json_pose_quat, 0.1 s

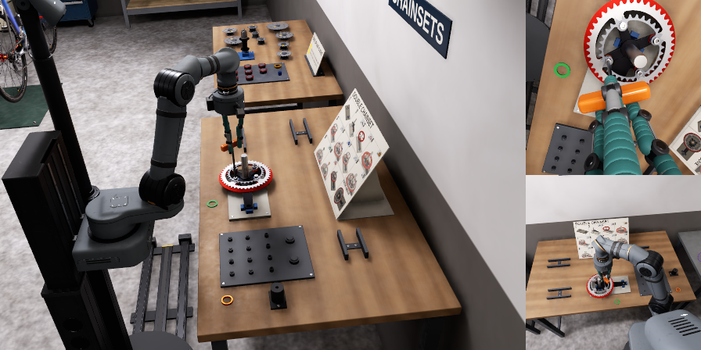R 422 301 192, 0 0 -100, 42 91 0, 27. Base. Camera 455 -1169 1070, 3 82 -57, 100 -8 -5
{"arm": {"position": [0.422, 0.301, 0.192], "rotation": [0.001, -0.214, -0.977, -0.001], "gripper": 0.027}, "base": [0.000, 0.000, 0.000]}

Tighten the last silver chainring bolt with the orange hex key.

{"arm": {"position": [0.422, 0.301, 0.190], "rotation": [0.002, -0.214, -0.977, 0.000], "gripper": 0.000}}
